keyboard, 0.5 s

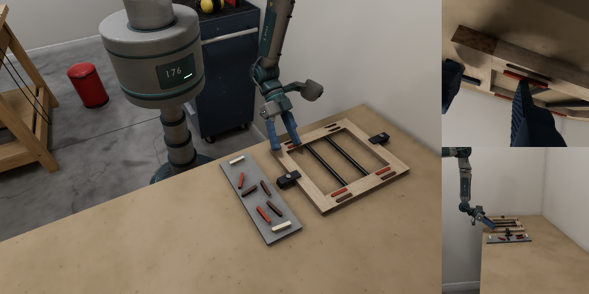R 211 586 556, 35 58 -73, 89 3 46, 60. Base. Camera 628, -3 73 68, 100 5 0

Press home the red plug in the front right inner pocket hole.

> a11 r26 s10 q1
